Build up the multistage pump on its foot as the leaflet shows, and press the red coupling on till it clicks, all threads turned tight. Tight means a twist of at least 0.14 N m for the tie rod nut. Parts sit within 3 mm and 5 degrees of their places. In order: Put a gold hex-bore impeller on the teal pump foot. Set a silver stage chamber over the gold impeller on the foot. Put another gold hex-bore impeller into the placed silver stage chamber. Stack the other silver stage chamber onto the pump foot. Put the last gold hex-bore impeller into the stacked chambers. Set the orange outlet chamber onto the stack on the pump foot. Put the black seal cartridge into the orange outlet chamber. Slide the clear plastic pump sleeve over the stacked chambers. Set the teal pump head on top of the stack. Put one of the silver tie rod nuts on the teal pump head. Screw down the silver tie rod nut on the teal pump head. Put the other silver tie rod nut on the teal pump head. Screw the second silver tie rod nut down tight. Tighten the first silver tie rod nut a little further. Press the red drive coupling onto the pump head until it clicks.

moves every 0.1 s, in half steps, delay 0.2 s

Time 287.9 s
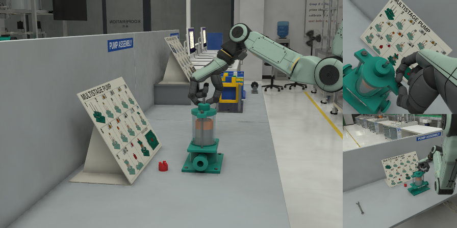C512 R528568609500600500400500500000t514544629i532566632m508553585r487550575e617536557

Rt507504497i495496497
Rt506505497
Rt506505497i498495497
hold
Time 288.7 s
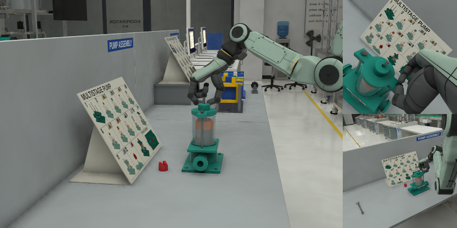C512 R528568609500600500400500500001t523541628i524568631m508553585r487550575e617536557

Rt492500500i508499500
Rt489503500i510496500
Rt491504500i507495499
Rt496505500i502494499
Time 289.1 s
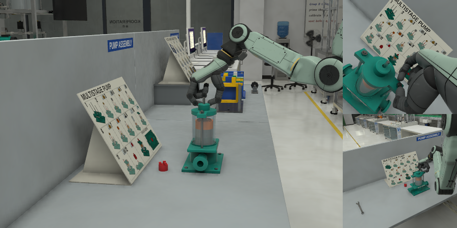C512 R528568609500600500400500500004t515539628i532571631m508553585r487550575e617536557

Rt503507499i498493498
Rt506508498i496493498
Rt505505499i496495499
Rt505504499
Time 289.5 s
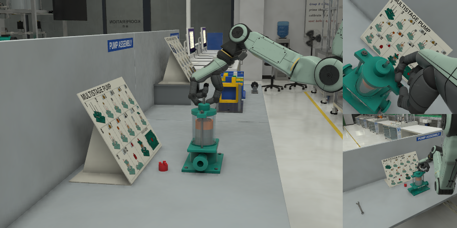C512 R528568609500600500400500500000t513545628i534564630m508553585r487550575e617536557

Rt506504498i497496498
Rt506504497i496496497
Rt507504497
Rt507504497i496496497
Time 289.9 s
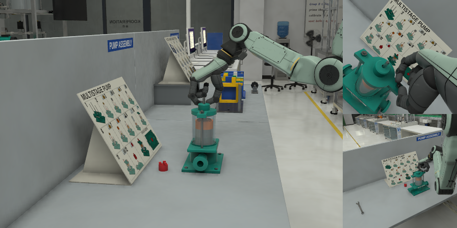C512 R528568609500600500400500500000t515543630i532565632m508553585r487550575e617536557

Rt506505497i496496497
Rt506505497
Rt505505498
Rt503499500i499501500
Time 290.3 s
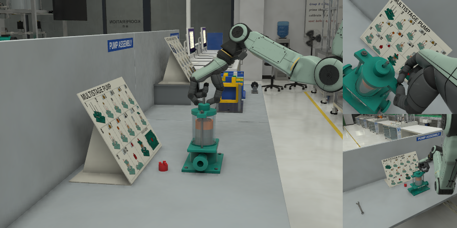C512 R528568609500600500400500500000t521542629i525568632m508553585r487550575e617536557

Rt502497500i499504500
Rt501496500i499505500
Rt498497500i502504500
Rt493499500i506501500
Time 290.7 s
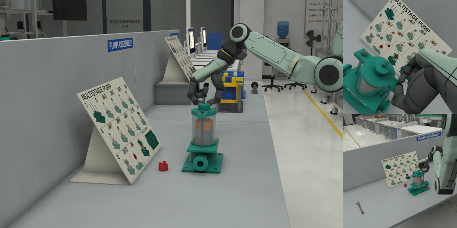C512 R528568609500600500400500500004t523539629i524571631m508553585r487550575e617536557

Rt489502500i509497500
Rt489504500i509495500
Rt495505499i505495499
Rt501506499i500494499
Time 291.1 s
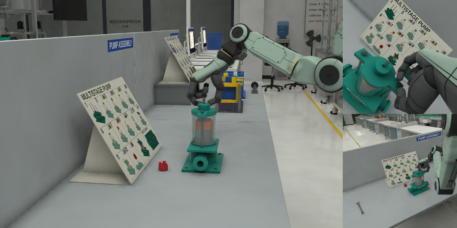C512 R528568609500600500400500500004t514539629i532571631m508553585r487550575e617536557

Rt505507499i496493498
Rt505507499i495493498
Rt505504499i496496498
Rt506504498
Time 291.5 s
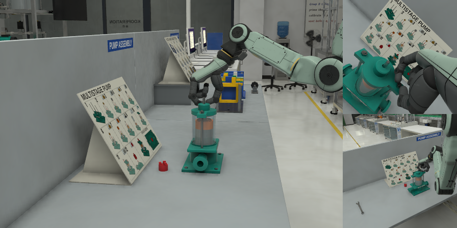C512 R528568609500600500400500500000t513545628i533565631m508553585r487550575e617536557

Ri497496497
Rt507504498i497496497
Rt507504497i496496497
Rt507504497i496496497
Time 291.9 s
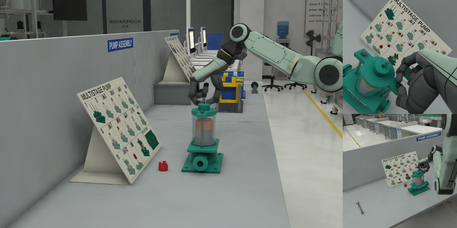C512 R528568609500600500400500500000t516543629i530566632m508553585r487550575e617536557

Rt506505497i496495497
Rt505505498i498495497
hold
Rt502498499i500502499
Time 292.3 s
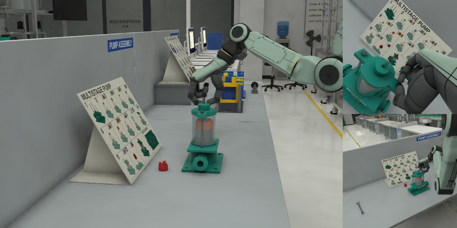C512 R528568609500600500400500500000t521542629i525568632m508553585r487550575e617536557

Rt501496499i499505499
Ri500505500
Rt495498500i504503500
R500500500t491501500i509499500
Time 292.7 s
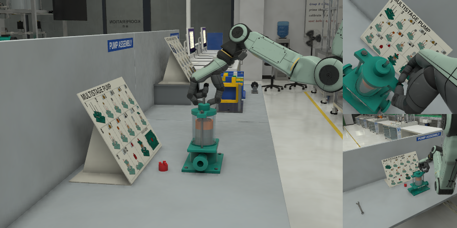C512 R528568609500600500400500500004t523539628i524571631m508553585r487550575e617536557

Rt489503500i510496500
Rt492504500i506495500
Rt498505500i501494499
Rt503507499i497493498
